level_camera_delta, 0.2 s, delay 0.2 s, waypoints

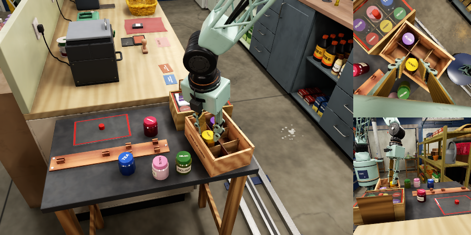R 117 639 687, 15 97 19, 78 0 -62, 47. Base. Camera 740, 0 64 76, 100 0 0

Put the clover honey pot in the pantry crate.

R500510500500500500490 B500500500
